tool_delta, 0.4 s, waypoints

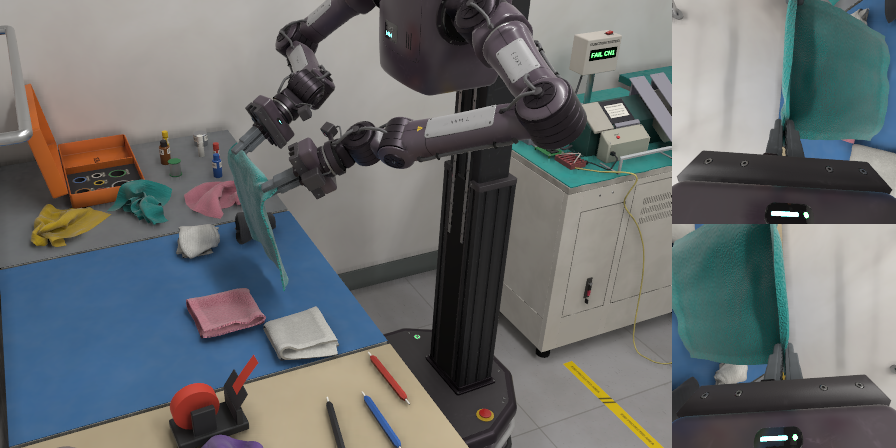R -213 670 1467, -68 49 -54, -45 -87 -21, 4. L -134 670 1293, -89 46 1, 45 87 21, 4. Base. Camera 1744, 0 50 86, 100 1 0

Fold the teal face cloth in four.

R498502506501500501496 L497499505500500500496 B503500500
